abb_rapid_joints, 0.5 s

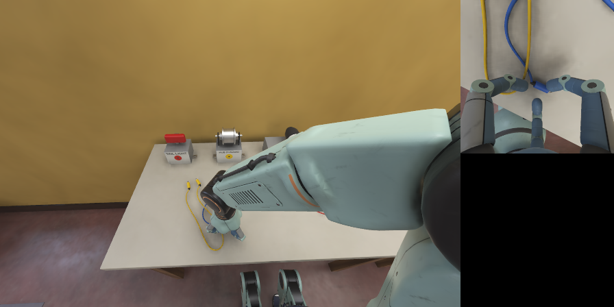R joints -40 5 131 -17 37 129, 248 206 17, 1 -5 -100, 25 -97 5, 32, tips 0 -24 132, 21 12 133, -21 12 132. Torso joints 132. Base. Head -2 46. Camera 67 207 582, 69 -3 -72, -4 -100 0
MoveAbsJ [-40.3,5.1,131.1,-16.8,37.4,129.1], vmax, fine, tool0;
g_MoveTo 32.2;
Set_thumb [0.0,-24.2,132.2];
Set_index [20.9,12.3,132.6];
Set_middle [-20.8,11.8,132.5];
Set_torso [132.0];
Set_base [0.0,0.0,0.0];
Set_head [-2.4,46.5];

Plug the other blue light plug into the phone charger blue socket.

MoveAbsJ [-40.3,6.6,131.5,-17.7,35.2,130.3], vmax, fine, tool0;
g_MoveTo 31.9;
Set_thumb [0.0,-24.1,132.2];
Set_index [21.0,12.3,132.5];
Set_middle [-20.3,12.1,132.4];
Set_head [-2.4,46.3];
